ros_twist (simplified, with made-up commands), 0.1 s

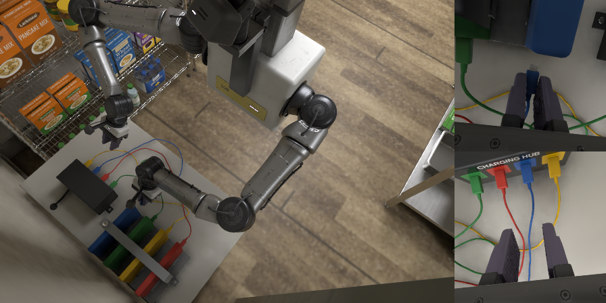R 432 -321 139, 50 0 -86, -1 -100 0, 30. L 499 -88 89, 37 1 -93, 2 -100 0, 13. Base. Camera 629 298 1267, -37 -21 -91, -63 78 7

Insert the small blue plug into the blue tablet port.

right_twist: {linear: {x: 0.000, y: 0.000, z: 0.000}, angular: {x: 0.00, y: 0.00, z: 0.00}}
right_gripper: {position: 0.030}
left_twist: {linear: {x: 0.025, y: 0.002, z: -0.006}, angular: {x: 0.00, y: 0.00, z: 0.00}}
left_gripper: {position: 0.000}
cmd_vel: {linear: {x: 0.000, y: 0.000}, angular: {z: 0.00}}
